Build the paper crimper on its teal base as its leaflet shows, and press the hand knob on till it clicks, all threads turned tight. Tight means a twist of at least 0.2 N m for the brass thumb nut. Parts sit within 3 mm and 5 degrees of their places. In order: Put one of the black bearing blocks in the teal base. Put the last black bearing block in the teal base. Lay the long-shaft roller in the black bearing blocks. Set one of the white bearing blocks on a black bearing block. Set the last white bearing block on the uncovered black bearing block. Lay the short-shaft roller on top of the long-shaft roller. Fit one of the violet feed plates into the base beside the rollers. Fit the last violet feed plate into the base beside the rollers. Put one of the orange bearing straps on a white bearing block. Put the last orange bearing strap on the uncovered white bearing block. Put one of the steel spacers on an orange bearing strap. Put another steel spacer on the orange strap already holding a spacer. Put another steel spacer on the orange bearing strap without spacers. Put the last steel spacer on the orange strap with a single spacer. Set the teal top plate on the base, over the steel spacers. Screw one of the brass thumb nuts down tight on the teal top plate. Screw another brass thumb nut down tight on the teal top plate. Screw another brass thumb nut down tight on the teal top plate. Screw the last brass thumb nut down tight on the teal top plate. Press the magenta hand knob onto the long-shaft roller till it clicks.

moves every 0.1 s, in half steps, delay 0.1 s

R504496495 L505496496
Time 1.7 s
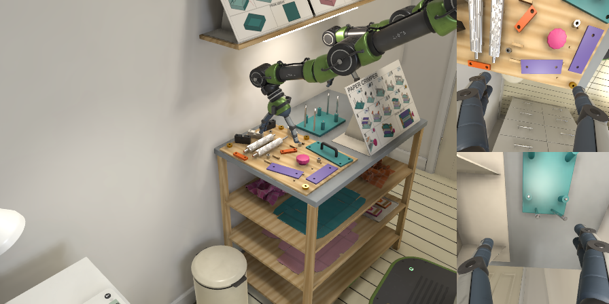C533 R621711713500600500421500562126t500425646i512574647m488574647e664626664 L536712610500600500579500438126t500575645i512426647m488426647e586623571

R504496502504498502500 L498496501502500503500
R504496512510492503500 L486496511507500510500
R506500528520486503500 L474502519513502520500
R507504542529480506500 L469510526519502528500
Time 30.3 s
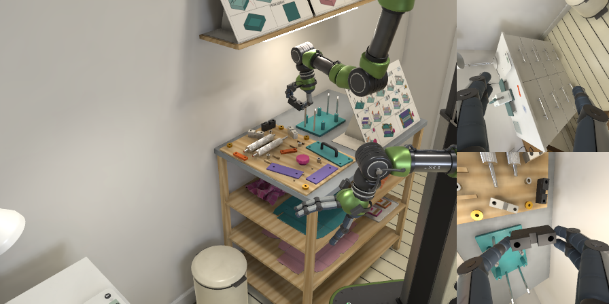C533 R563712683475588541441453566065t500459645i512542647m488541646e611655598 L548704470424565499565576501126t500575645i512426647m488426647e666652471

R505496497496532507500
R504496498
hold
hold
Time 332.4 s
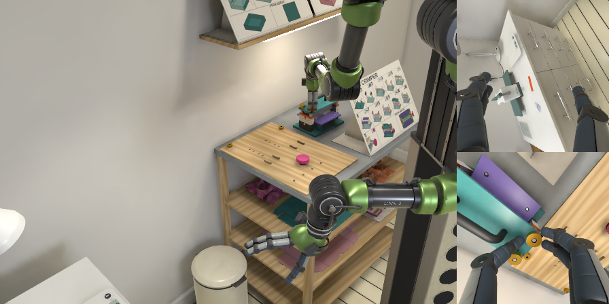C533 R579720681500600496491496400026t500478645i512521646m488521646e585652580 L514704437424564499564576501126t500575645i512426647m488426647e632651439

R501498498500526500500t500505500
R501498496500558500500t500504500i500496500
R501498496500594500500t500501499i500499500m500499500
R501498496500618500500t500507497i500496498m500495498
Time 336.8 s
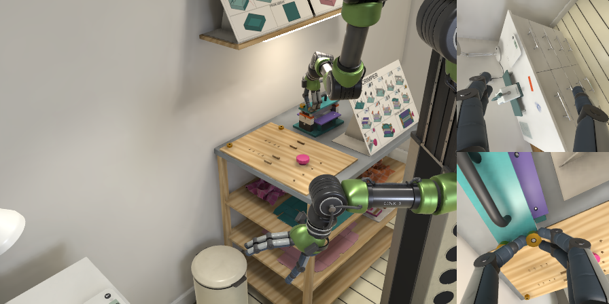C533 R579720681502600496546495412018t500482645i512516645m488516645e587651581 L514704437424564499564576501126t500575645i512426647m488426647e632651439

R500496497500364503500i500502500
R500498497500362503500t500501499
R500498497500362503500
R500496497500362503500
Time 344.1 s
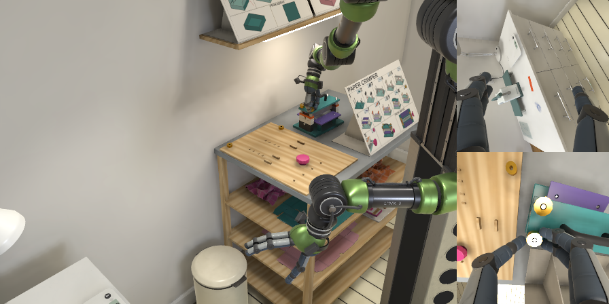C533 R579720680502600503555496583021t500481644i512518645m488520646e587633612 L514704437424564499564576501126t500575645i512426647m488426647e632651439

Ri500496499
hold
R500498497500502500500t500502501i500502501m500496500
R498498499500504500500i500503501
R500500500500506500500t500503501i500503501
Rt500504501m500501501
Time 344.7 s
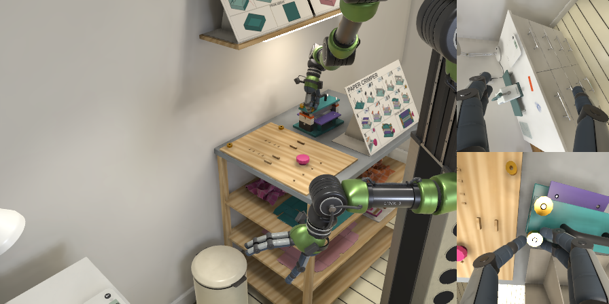C533 R579720680502600503556496583020t500482645i512520646m488518646e587633611 L514704437424564499564576501126t500575645i512426647m488426647e632651439

R500498500500506500500t500503499i500498500m500497499
R500498500500506500500t500513494i500490497m500489496
R500498500501512498500t500522488i500482494m500481492
R500498500501518498500t500527485i500479492m500477490
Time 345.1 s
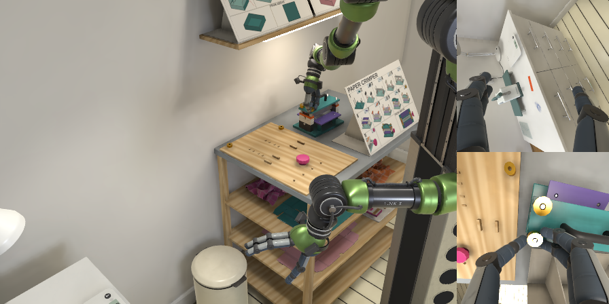C533 R578720680502600503558496581017t500484645i512519646m488518646e587633612 L514704437424564499564576501126t500575645i512426647m488426647e632651439

R499496502500528500500t500523488i500483494m500480492
R500496503500538500500t500526486i500480492m500477490
R500496503502544501500t500527485i500479491m500476489
R502496501502548501500m500475489
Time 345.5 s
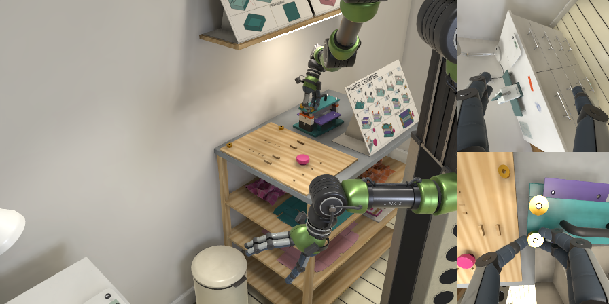C533 R578720680503600503567496574015t500485644i512517645m488517646e588635610 L514704437424564499564576501126t500575645i512426647m488426647e632651439

R500496500500548500500i500482492
R501496498500548500500
R501496498500548500500
R501496498502550501500
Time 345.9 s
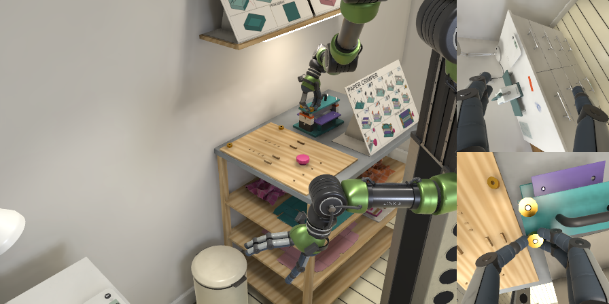C533 R578720680504600501586496551013t500486644i512515645m488517646e589638606 L514704437424565499564576501126t500575645i512426647m488426647e632651439

R503496497502550501500
R503496497500550500500
R503496497500544500500
R503496497500534500500
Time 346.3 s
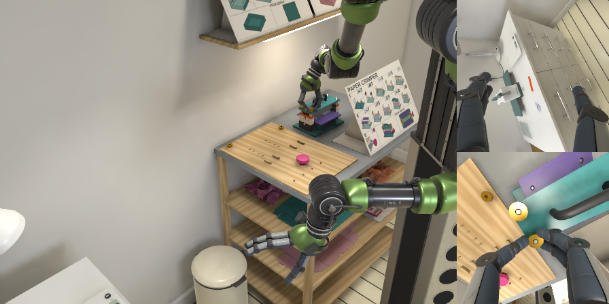C533 R578720681504600501596496526012t500486644i512514645m488517646e589641601 L514704437424564499564576501126t500575645i512426647m488426647e632651439

R504496495500526500500t500525486i500485493m500473487
R501498496500496500500
hold
hold
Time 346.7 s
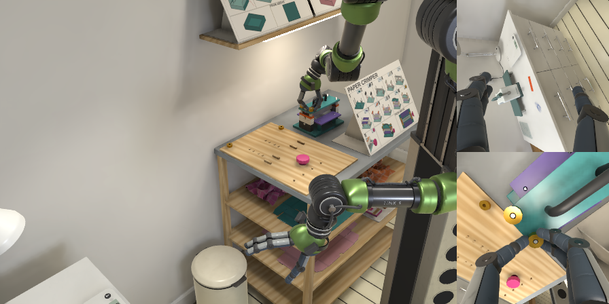C533 R578720681504600500599496513012t500486644i512514645m488518646e589643599 L514704437424564499564576501126t500575645i512426647m488426647e632651439

hold
hold
R503496497500508500500
R503496497500512500500
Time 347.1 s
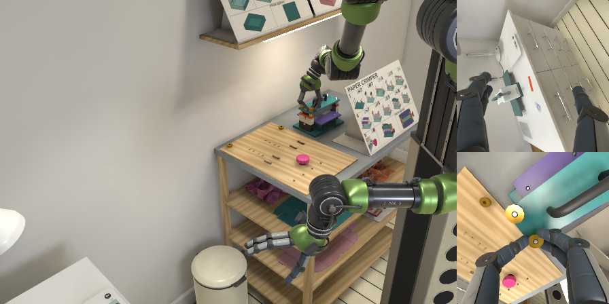C533 R578720681504600500598496518012t500486643i512514645m488517646e589642600 L514704437424564499564576501126t500575645i512426647m488426647e632651439

hold
hold
hold
hold
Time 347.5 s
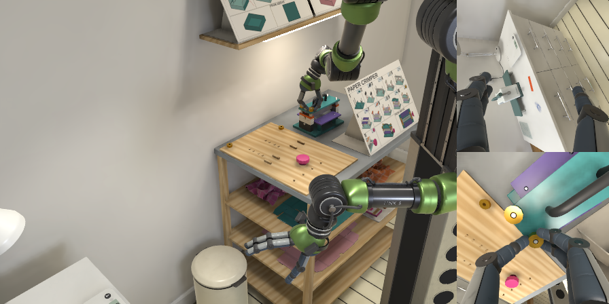C533 R578720681504600500599496514013t500486643i512514645m488518646e589642599 L514704437424564499564576501126t500575645i512426647m488426647e632651439

Rt500513494i500492497m500485494
Rt500501500i500499500m500499500
R503494497t500499500i500502500m500501500
Rt500498500i500503500m500502500
R501488496t500497500i500504500m500503500
R501480496t500492500i500508500m500506499
R500474497t500490501i500509501m500506500
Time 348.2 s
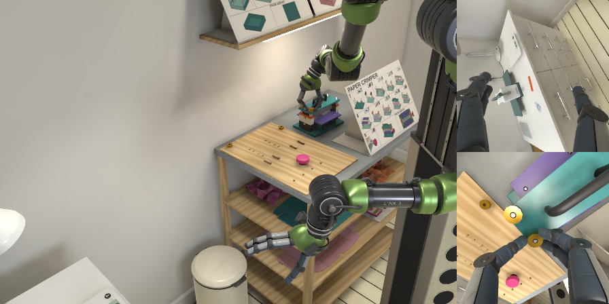C533 R578720681504600500599496513019t500483644i512518645m488521647e589642599 L514704437424564499564576501126t500575645i512426647m488426647e632651439

R500476497t500492501m500504500
R501484498i500503501
R501490498
hold
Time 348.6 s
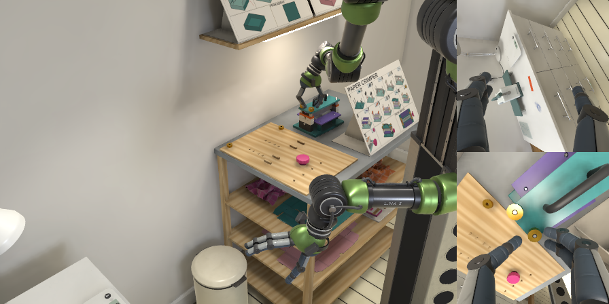C533 R578716680504600500599496513035t500474645i512526646m488526647e589643598 L514704437424564499564576501126t500575645i512426647m488426647e632651439

hold
hold
hold
R498498496 B499499500
R497498495 B498499500
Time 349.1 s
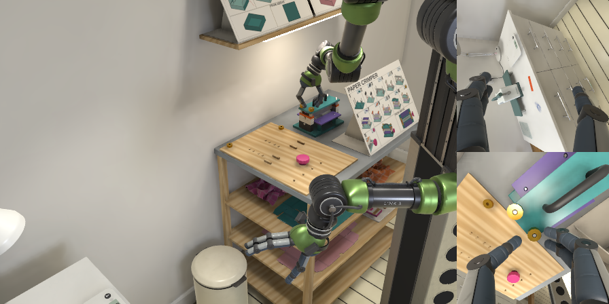C533 R578716681504600500599496513035t500473645i512526646m488526647e589643598 L514704437424564499564576501126t500575645i512426647m488426647e632651439

R495500493 B497498500
R492500491 B496497500
R489498488 B495496500
R486498485 B493495500
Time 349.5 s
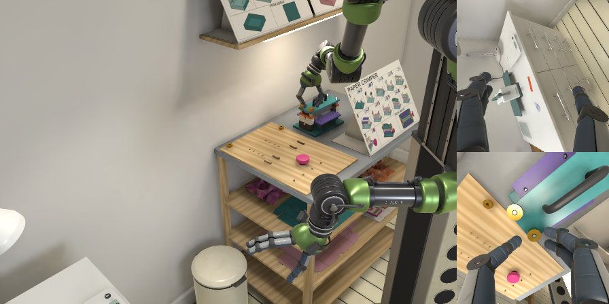C533 R578716681504600500599496513035t500473645i512526646m488526647e590644598 L515704438424565499564576501126t500575645i512426647m488426647e633651440

R483498480 B492494500
R481498479 B491493500
R478498476 B491493500
R477498475 B490492500
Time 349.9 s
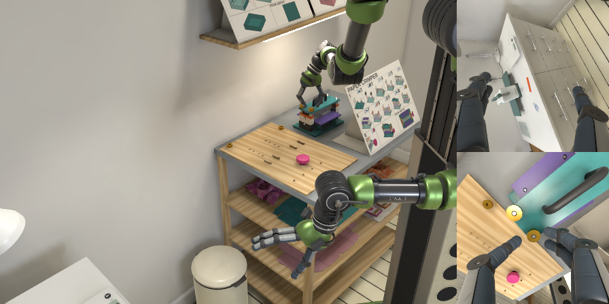C533 R578716681504600500599496513035t500473645i512526646m488526647e592645598 L518704441424564499564576501126t500575645i512426647m488426647e636651443

R474500472 B489492500
R474498472 B488491500
R472500471 B488491500
R472498471 B487490500
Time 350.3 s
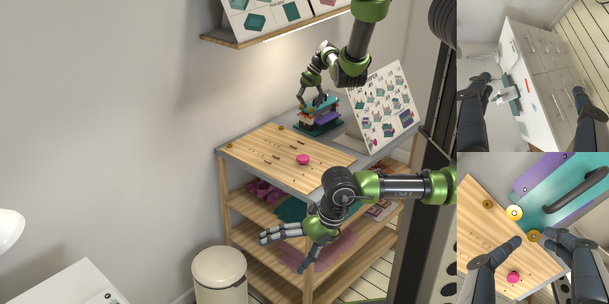C533 R578716681504600500599496513035t500473645i512526646m488526647e595648598 L522704445424565499565576501126t500575645i512426647m488426647e640651447

R469500468 B487490500
R469498468 B487490500
R471498467 B487490500
R471498467 B487490500
